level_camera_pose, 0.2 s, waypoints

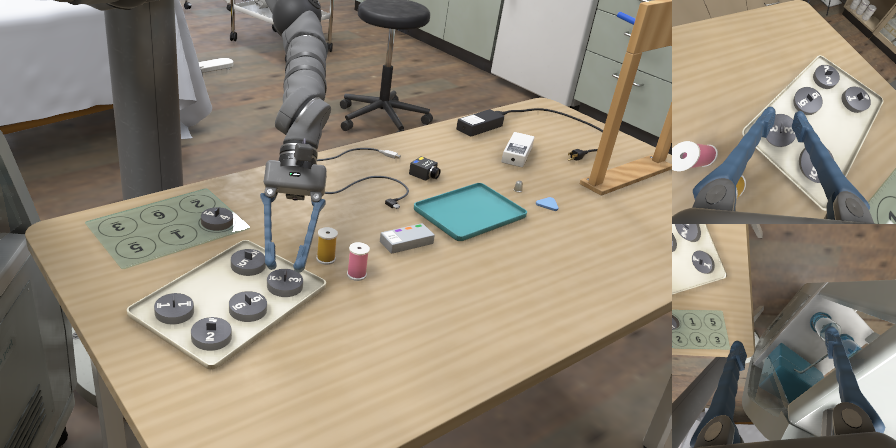R -485 461 841, 0 100 0, -67 0 -74, 124. L -35 682 960, -6 69 -72, -100 0 7, 28. Camera 739, 4 53 85, 100 -7 0
R379615460500600500433500426124 L491671490494569428400500507028

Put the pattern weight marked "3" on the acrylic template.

L491674490495570428400501508028
